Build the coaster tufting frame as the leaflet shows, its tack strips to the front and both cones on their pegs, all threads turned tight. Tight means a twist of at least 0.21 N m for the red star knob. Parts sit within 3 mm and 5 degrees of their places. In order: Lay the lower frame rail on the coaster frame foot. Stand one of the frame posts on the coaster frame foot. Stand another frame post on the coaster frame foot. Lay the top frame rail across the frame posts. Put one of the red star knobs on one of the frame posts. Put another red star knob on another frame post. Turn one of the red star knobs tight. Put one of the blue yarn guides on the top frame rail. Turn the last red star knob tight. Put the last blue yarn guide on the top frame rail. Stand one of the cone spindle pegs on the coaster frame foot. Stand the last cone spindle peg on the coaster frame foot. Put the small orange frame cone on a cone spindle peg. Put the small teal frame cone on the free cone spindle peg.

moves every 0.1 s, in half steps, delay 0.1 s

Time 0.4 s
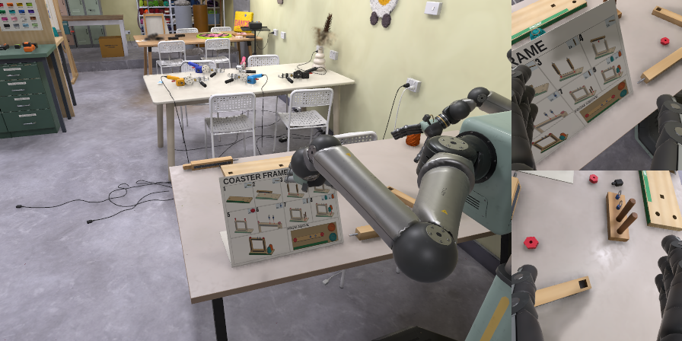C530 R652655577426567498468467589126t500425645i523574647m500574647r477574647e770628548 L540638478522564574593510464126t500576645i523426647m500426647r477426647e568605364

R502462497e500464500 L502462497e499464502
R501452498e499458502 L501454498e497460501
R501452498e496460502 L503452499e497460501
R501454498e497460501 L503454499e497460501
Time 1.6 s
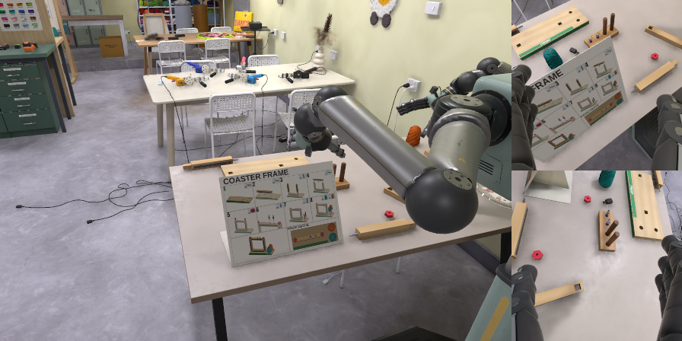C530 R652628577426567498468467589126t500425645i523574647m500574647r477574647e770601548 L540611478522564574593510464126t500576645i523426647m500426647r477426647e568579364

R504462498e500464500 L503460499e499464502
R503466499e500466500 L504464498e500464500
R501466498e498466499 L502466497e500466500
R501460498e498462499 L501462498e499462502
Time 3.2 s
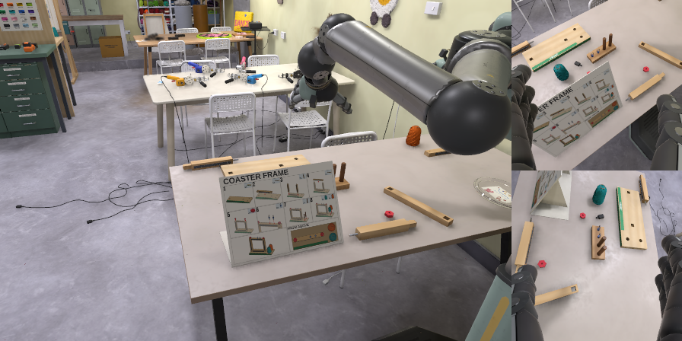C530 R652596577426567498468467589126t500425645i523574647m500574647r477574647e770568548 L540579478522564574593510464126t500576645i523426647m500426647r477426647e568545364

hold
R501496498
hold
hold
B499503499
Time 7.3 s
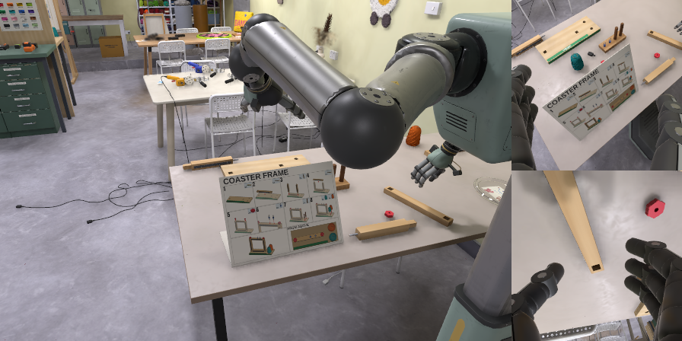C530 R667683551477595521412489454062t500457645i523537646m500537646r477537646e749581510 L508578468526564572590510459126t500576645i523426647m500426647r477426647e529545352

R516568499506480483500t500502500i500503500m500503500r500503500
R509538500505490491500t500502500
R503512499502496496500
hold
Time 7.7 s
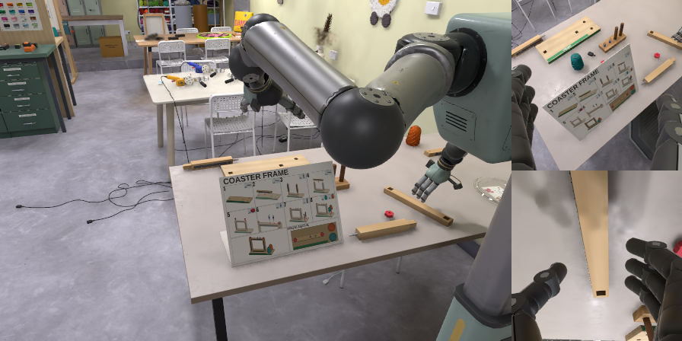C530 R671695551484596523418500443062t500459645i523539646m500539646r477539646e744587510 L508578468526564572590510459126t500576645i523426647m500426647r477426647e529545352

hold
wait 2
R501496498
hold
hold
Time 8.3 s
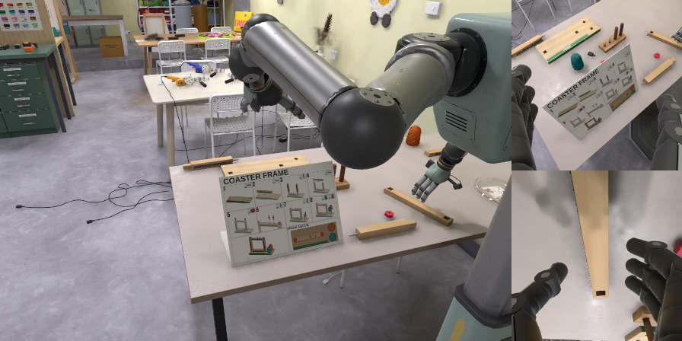C530 R670695551484596523418500442062t500459645i523539646m500539646r477539646e744587510 L508578468526564572590510459126t500576645i523426647m500426647r477426647e529545352

hold
R495528509t500504500i500497500m500497500r500497500
R490558520t500506499
R491562518t500501500i500499500m500499500r500499500
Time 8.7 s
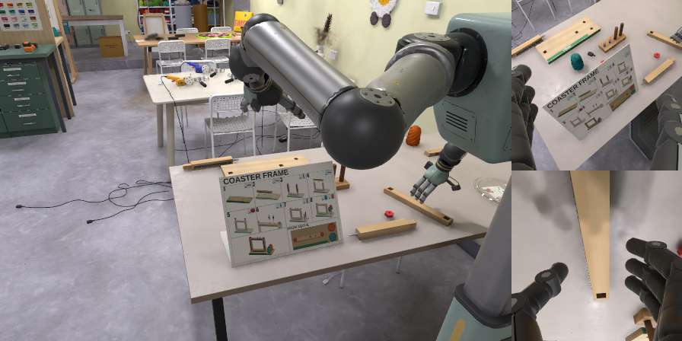C530 R670700552484596522418500442060t500461645i523538646m500538646r477538646e742588511 L508578468526564573590510459126t500576645i523426647m500426647r477426647e529545352

R494550512t500503500i500499500m500499500r500499500
R496536507t500500501i500499500m500499500r500499500
R496526503
R500512500
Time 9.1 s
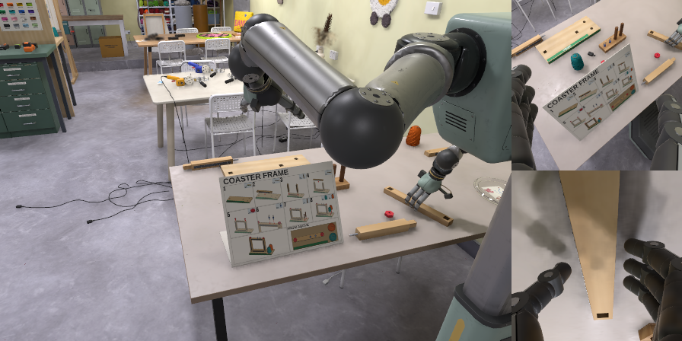C530 R668710556484596522418500442056t500463645i523536647m500536647r477536647e735595511 L507578468526564572590510459126t500576645i523426647m500426647r477426647e529545352

hold
Rt500500499
hold
hold
Ri500499500
R503500499
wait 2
Rt500503500i500496500m500497500r500497500
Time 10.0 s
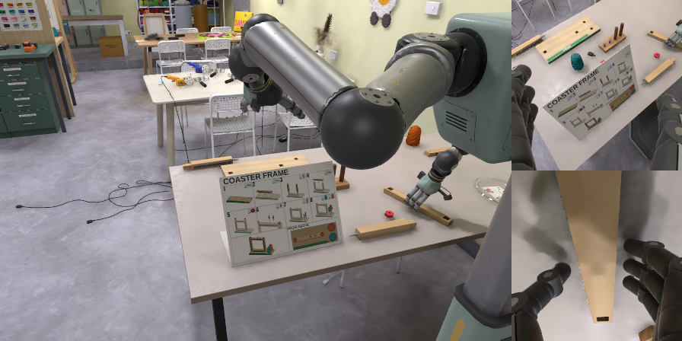C530 R668711555484596522418500442056t500463645i523536646m500536647r477536647e734596511 L508578468526564572590510459126t500576645i523426647m500426647r477426647e529545352

Rt500507500i500493500m500493500r500493500
Rt500510500i500490500m500490500r500490500
Rt500512500i500488500m500488500r500488500
Rt500502500i500499500m500499500r500499500
Rt500510498i500495499m500495499r500495499
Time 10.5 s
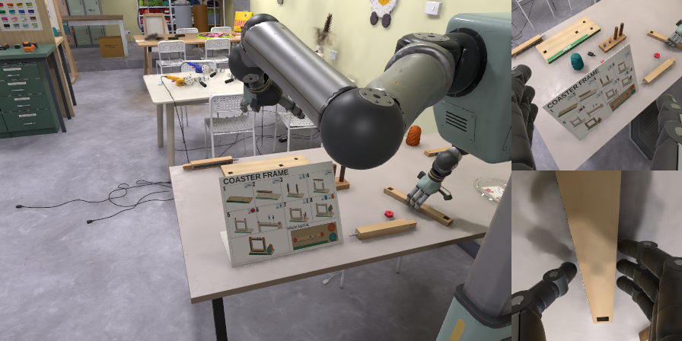C530 R668711555484596522418500443038t500471645i523528646m500527647r477527647e734596511 L508578468526564572590510459126t500576645i523426647m500426647r477426647e529545352

Rt500517494i500492498m500492497r500492497
Rt500526490i500485497m500485496r500485496
Rt500521492i500488497m500487497r500487497
Rt500515495i500490498m500489498r500490498
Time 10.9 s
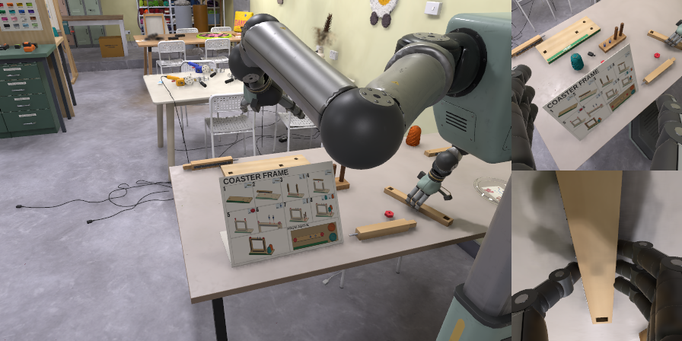C530 R668711555484596522418500442031t500476644i523525646m500525646r477525646e734596511 L508578468526564572590510459126t500576645i523426647m500426647r477426647e529545352

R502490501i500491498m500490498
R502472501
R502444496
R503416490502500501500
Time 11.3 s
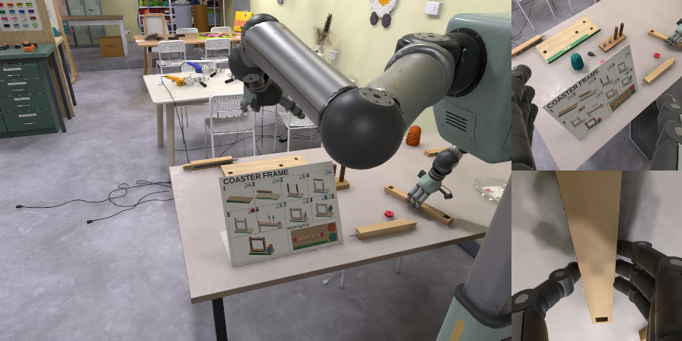C530 R668708556484596523418500443031t500476644i523525646m500525646r477524646e735594511 L508578468526564572590510459126t500576645i523426647m500426647r477426647e529545352

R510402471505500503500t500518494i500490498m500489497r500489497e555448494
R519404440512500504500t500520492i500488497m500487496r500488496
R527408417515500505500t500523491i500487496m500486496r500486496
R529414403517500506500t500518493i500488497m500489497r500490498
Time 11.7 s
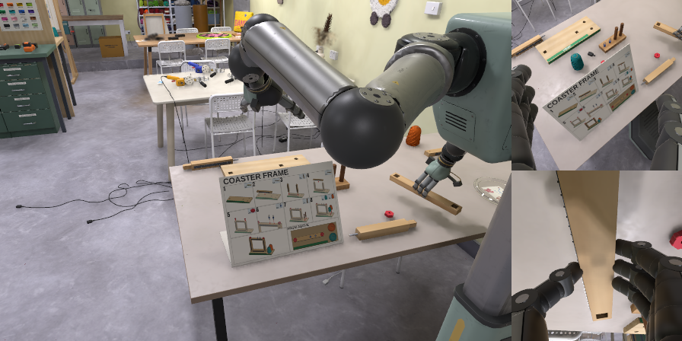C530 R670689549483595527418502443020t500482642i523521646m500520645r477519645e747584509 L507578468526564572590510458126t500576645i523426647m500426647r477426647e529545352

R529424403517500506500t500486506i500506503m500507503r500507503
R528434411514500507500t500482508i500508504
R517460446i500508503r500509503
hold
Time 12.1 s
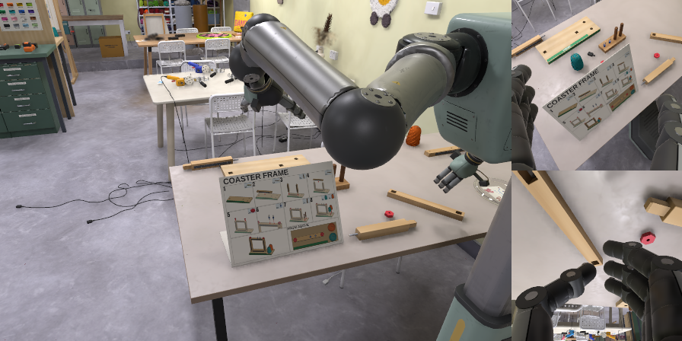C530 R676672529479590538418504443014t500486642i523518646m500517645r477517645e763571497 L508578468526564573590510459126t500576645i523426647m500426647r477426647e529545352

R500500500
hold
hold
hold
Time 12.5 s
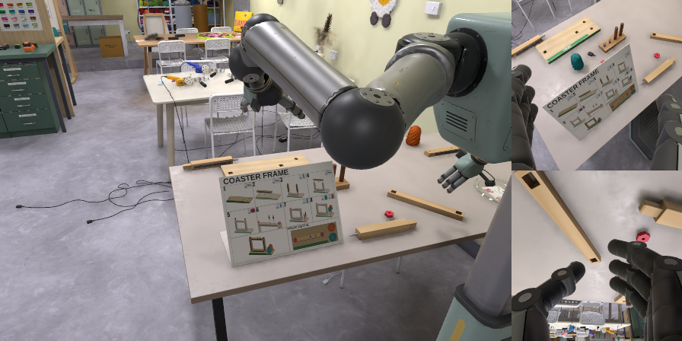C530 R676670527478590539418504443025t500478645i523521647m500521646r477521646e764569496 L508578468526564572590510459126t500576645i523426647m500426647r477426647e529545352

R507518526496492498500t500498500i500501500m500501500r500501500
R514540556494484495500t500495500i500505500m500504500r500505500
R519554577488478492500t500492500i500508500m500508500r500508500
R518560579485472490500t500490500i500510500m500510500r500510500
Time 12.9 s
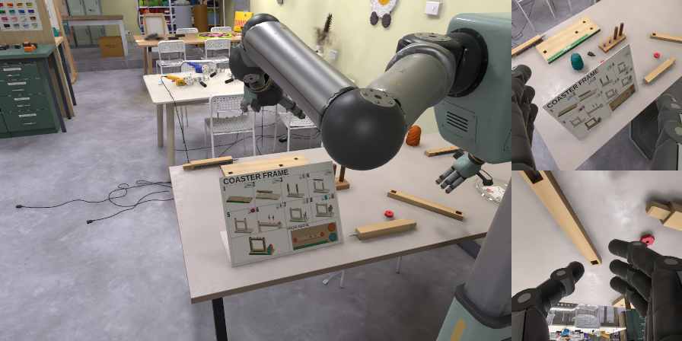C530 R678674533477591536421505438028t500477645i523522647m500522646r477522646e762571498 L508578468526564573590510459126t500576645i523426647m500426647r477426647e529545352

R515562580487470491500t500488500i500511500m500512500r500511500
R513562572488472492500t500488500i500511500m500511500r500511500
R508556551489478495500i500508500m500508500
R501548534493486496500i500505500
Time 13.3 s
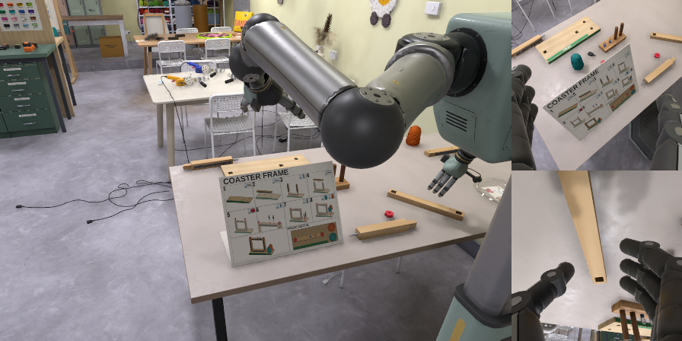C530 R681688550478595521436502423052t500465645i523534647m500534646r477534647e754577506 L508578468526564572590510459126t500576645i523426647m500426647r477426647e529545352

R500526513
R501508503500498500500
hold
hold
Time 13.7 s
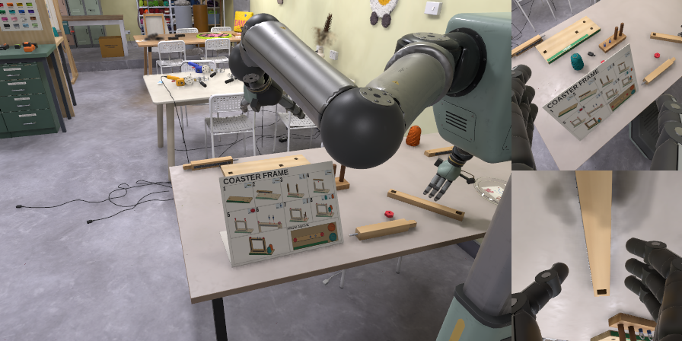C530 R681695554478596516442500419061t500460645i523538647m500538646r477538647e749582509 L508578468526564572590510459126t500576645i523426647m500426647r477426647e529545352

R492530503501502498500t500502500i500498500m500498500r500498500
R483560507t500503500i500499500m500499500r500499500
R483562507t500509500i500495500m500496500r500496500
R489548508t500502500i500498500m500498500r500498500
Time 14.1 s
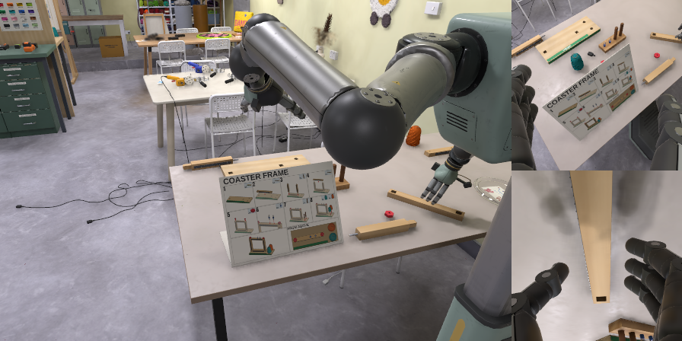C530 R679702555478596517441501419059t500461645i523538647m500538646r477538647e745586510 L508578468526564572590510459126t500576645i523426647m500426647r477426647e529545352

R493536505t500506500i500496500m500496500r500496500
R495526502t500498500i500500499m500499500r500499500
R498512499i500501500
Ri500501500m500501500r500501500
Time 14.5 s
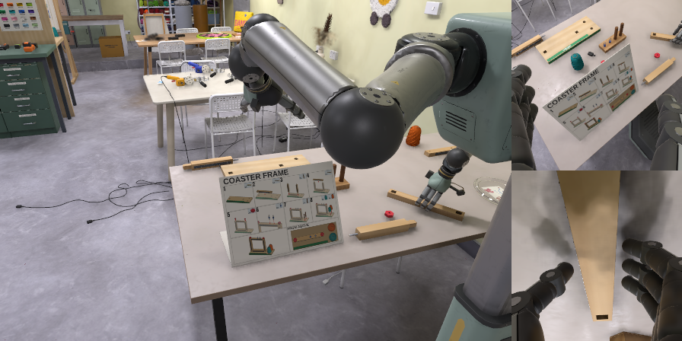C530 R677710557479596517441501419051t500466645i523534647m500535647r477535647e739592511 L508578468526564572590510459126t500576645i523426647m500426647r477426647e529545352

hold
Ri500502501
Rt500502500i500499501m500498500r500498500
Rt500505500i500495500m500495500r500495500
R503502499t500509500i500492500m500491500r500491500
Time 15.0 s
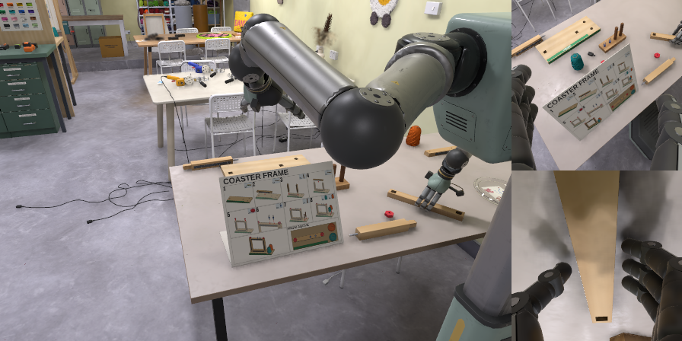C530 R677711557479596517441501419053t500464645i523534646m500535647r477534647e739592511 L508578468526564572590510459126t500576645i523426647m500426647r477426647e529545352

Rt500511500i500489500m500489500r500489500
Rt500502500i500498500m500499500r500499500
Rt500511497i500493499m500495499r500495499
Rt500520493i500488497m500490497r500490497
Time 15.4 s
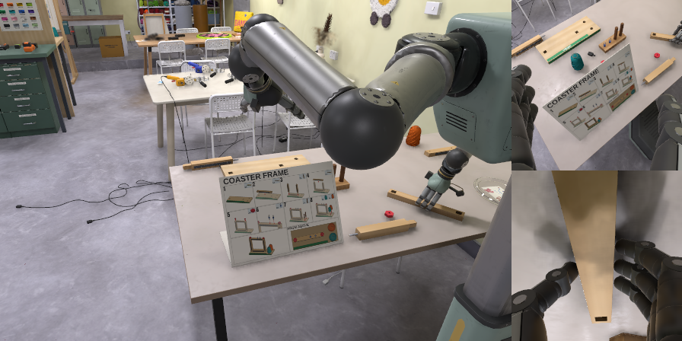C530 R677711557478596516441501419037t500472645i523528646m500527647r477527647e739592511 L507578468526564572590510459126t500576645i523426647m500426647r477426647e529545352

Rt500526490i500484496m500485496r500485496
Ri500487497m500486496r500486496
Ri500487497m500486496r500486496
R503496499t500523491i500487497
R503482499
R500462500
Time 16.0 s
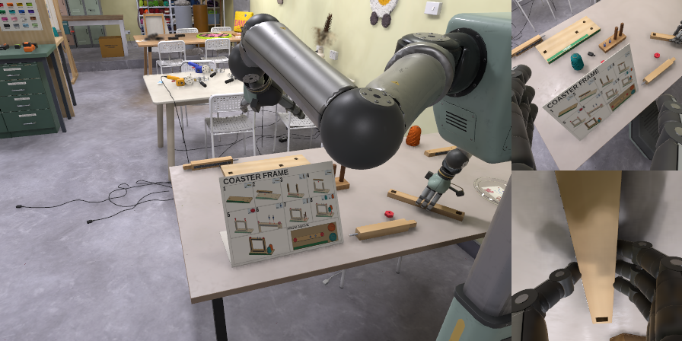C530 R677711557479596517441501419030t500477644i523525646m500524646r477524646e739592511 L508578468526564572590510459126t500576645i523426647m500426647r477426647e529545352

R499436497e529462506
R498416486502500501500
R486418452507502504500
R476436416513502505500
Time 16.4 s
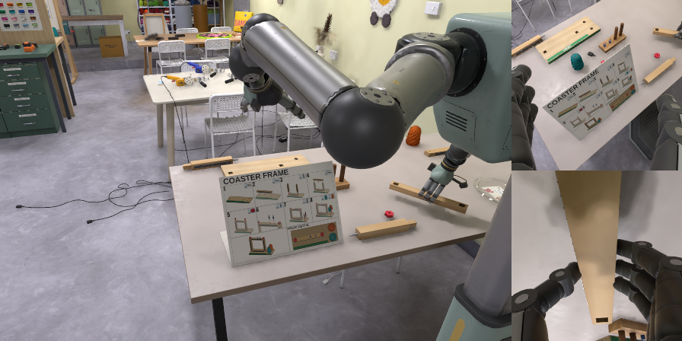C530 R677698556478596518441502419030t500477644i523525646m500524646r477524646e745585511 L508578468526564572590510459126t500576645i523426647m500426647r477426647e529545352

R470452392517500506500
R466460386519500507500
R468468392517502506500
R472476400512502506500
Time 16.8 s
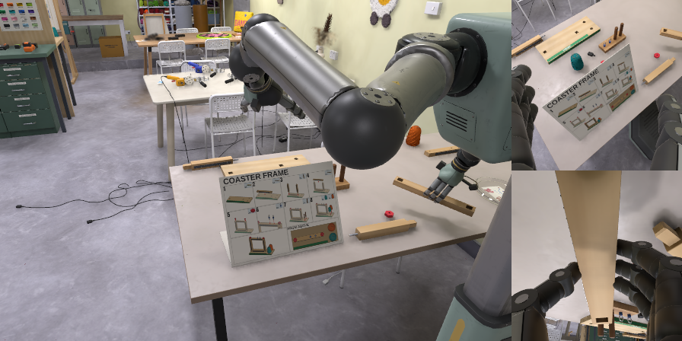C530 R670687535475592529441509420030t500477644i523525646m500524646r477524646e755580502 L508578468526564573590510459126t500576645i523426647m500426647r477426647e529545352

R484486443
hold
R500500500
hold
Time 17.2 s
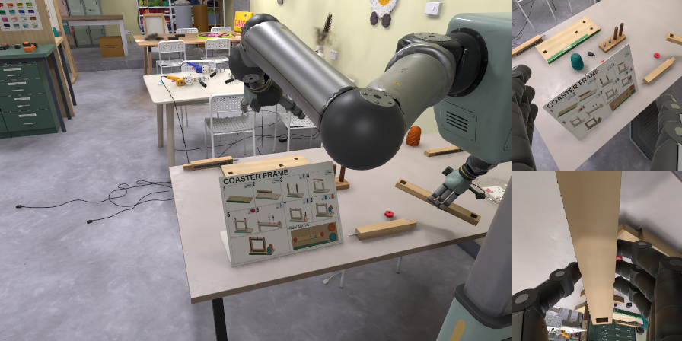C530 R666683522473590534440512421030t500477644i523525646m500524646r477524646e757582497 L508578468526564573590510459126t500576645i523426647m500426647r477426647e529545352

L505504503501502503500t500498500i500502500m500502500r500502500
R501498498 L517530520502510510500t500495500i500505500m500505500r500505500
L531560541503522520500t500492500i500508500m500508500r500508500
L542580558507532530500t500490500i500510500m500510500r500510500
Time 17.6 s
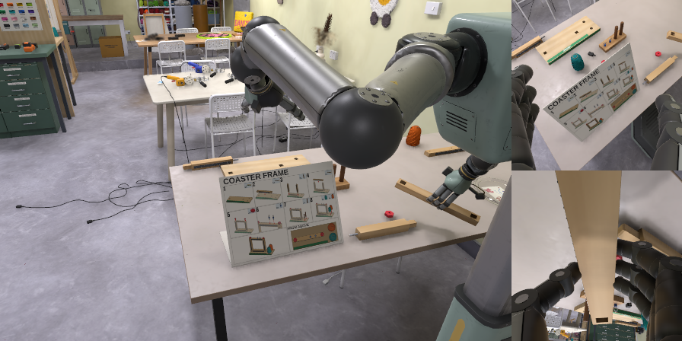C530 R666684522473590534440511421030t500477644i523525646m500524646r477524646e757582497 L509581470526564572589513456126t500573645i523428647m500428647r477428647e528545353

L546586564510540539500t500490500i500510500m500510500r500510500e450508542
L548590565509546543500t500491500i500511500m500511500r500511500
L549588563511550544500t500493500i500511500m500511500r500511500
L554588561512556547500t500494500i500511500m500511500r500511500
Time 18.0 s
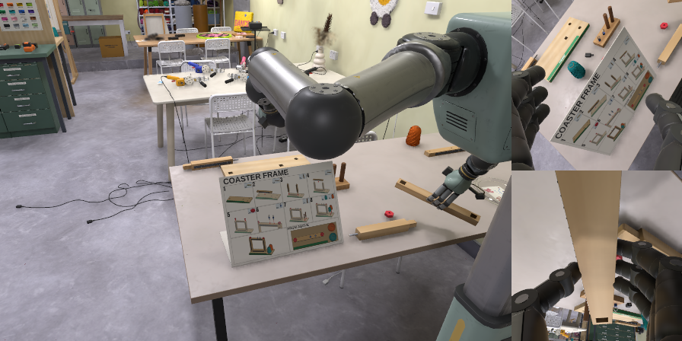C530 R666684522473590534440511421030t500477644i523525646m500524646r477524646e757582497 L518600484529568568566537434104t500562645i523441647m500441647r477441647e517546362

L560588558515560550500t500494500i500511500m500511500r500511500
L567582554517564551500t500493500i500511500m500511500r500511500
L574578549517568551500t500492499i500510500m500510500r500510500
L585572541517572549500t500491499i500505500m500505500r500505500
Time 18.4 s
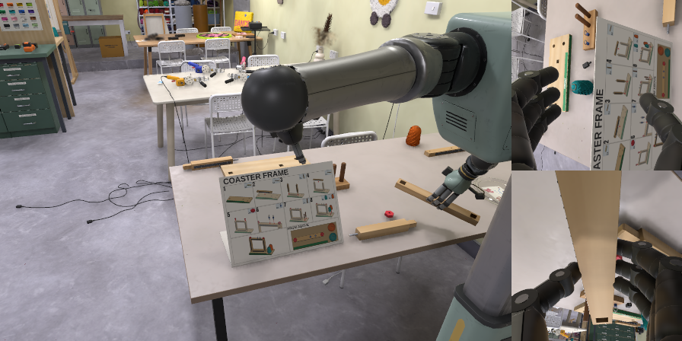C530 R666684522473590534440511421030t500477644i523525646m500524646r477524646e757582497 L531619497533572561514560421084t500556646i523454647m500454647r477454647e502544382

L595566535518574548500t500490500i500504500m500504500r500504500
L601556527521576547500t500490500i500502500m500502500r500502500
L607548519521580547500t500496500i500504499m500504499r500504499
L612540510520580544500t500502500i500501500m500501500r500501500e487516630
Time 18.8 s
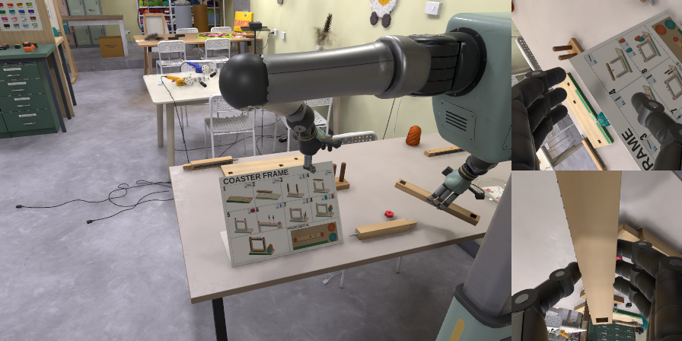C530 R666684522473590534440511421030t500477644i523525646m500524646r477524646e757582497 L550634505537578551450563441068t500546645i523460647m500460647r477460647e492546408

L617534504522582540500t500500499e499512639
L616530501521582538500t500496499i500499500m500499500r500499500e514516644
L615534498520582535500t500490499i500504499m500504499r500504499e529526645
L611544498520580531500t500499500i500499500m500499500r500499500e544528643
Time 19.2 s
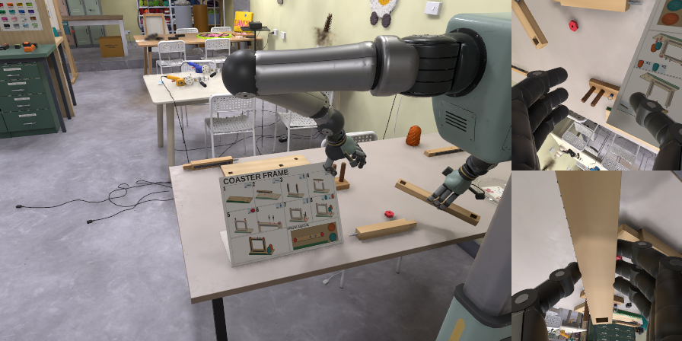C530 R666684522473590534440511421030t500477644i523525646m500524646r477524646e757582497 L575643507540583540411545495065t500544645i523461647m500461647r477461647e492549439

L606554498519578528500t500498500i500499500m500499500r500499500
L594570501519576525500t500501501
L580586502518574523500
L556598504518568518500e571548581
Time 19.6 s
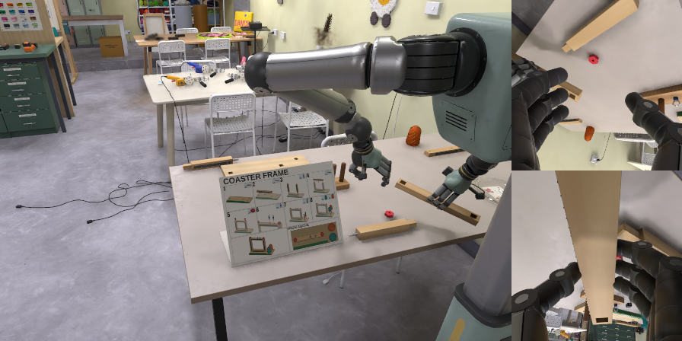C530 R667684522473590534440511421030t500477644i523525646m500524646r477524646e757582497 L598656507541587527418522553061t500540645i523462646m500462646r477462646e504557468

L538610506515566514500
L525612508513560514500
L523610507512552511500e561570526
L524592506509540509500e554564517
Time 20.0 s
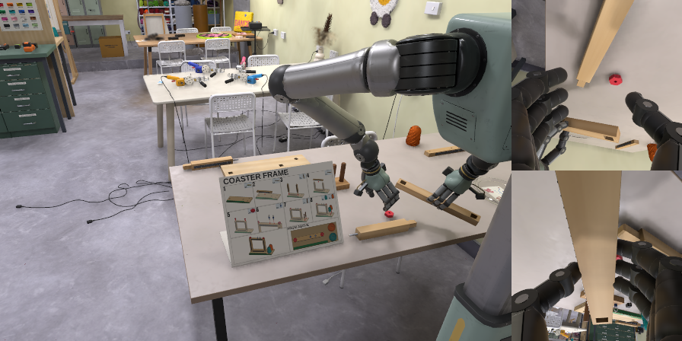C530 R667684522473590534440511421030t500477644i523525646m500524646r477524646e757582497 L608679509541590516452506588062t500541645i523461646m500461646r477461646e519569483

L521566504506526505500e547540517
L513536502504514502500e529518513
Le510506503
hold
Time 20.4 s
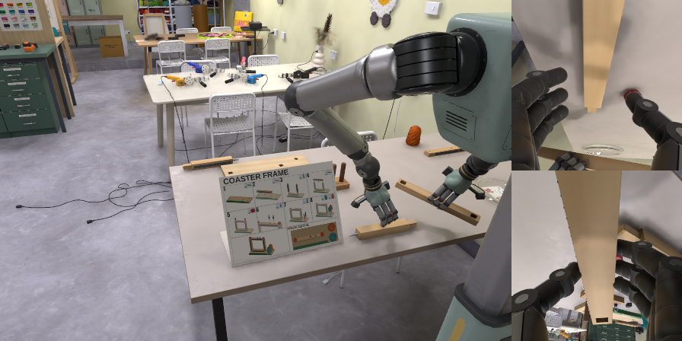C530 R667684522473590534440511421030t500477644i523525646m500524646r477524646e757582497 L612695511541591511473500596062t500541645i523461646m500461646r477461646e529579487

hold
hold
hold
hold
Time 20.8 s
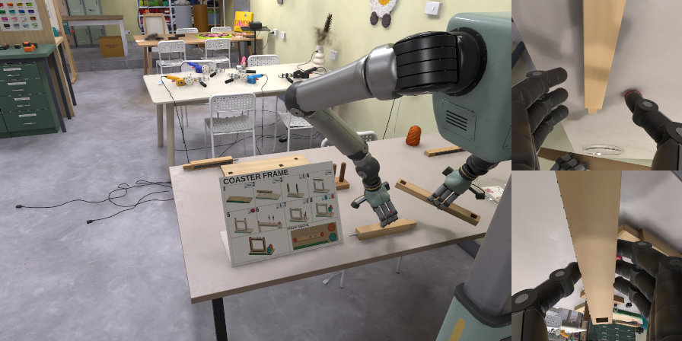C530 R667684522473590534440511421030t500477644i523525646m500524646r477524646e757582497 L612695510541591511473500596062t500541645i523461646m500461646r477461646e529579487

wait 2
L509528500t500497499i500503500m500503500r500503500
L519558503499500502500t500494499
L523562503t500499500i500501500m500501500r500501500
L521546504t500497500i500502500m500502500r500502500e532540494
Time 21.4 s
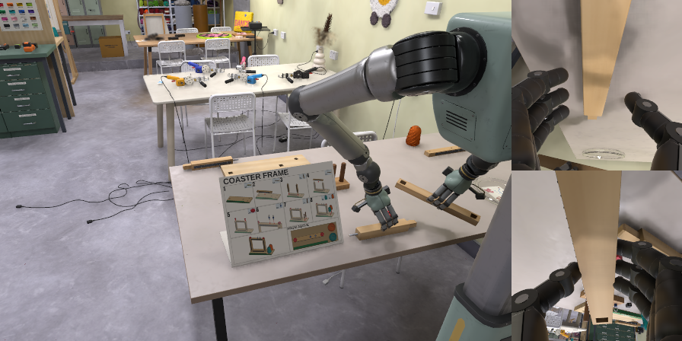C530 R667684522473590534440511421030t500477644i523525646m500524646r477524646e757582497 L614701511540591511473500596058t500539645i523463646m500463646r477463646e533583487

L517534502t500500501i500501500m500501500r500501500e522536489
L511524501e514528489
L503510499
L499502497
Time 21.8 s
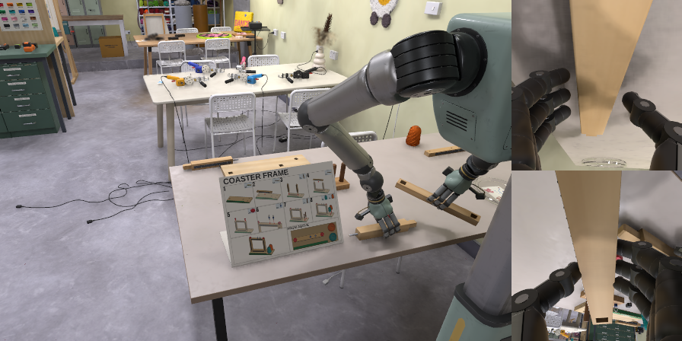C530 R667684522473590534440511421030t500477644i523525646m500524646r477524646e757582497 L618710512540591511473500596056t500537645i523464646m500464646r477464646e538591485

Lt500500499
hold
Lt500498499i500502500m500502500r500502500
Lt500494500i500505500m500505500r500505500
Lt500491500i500508500m500508500r500508500
Lt500489500i500511500m500511500r500511500
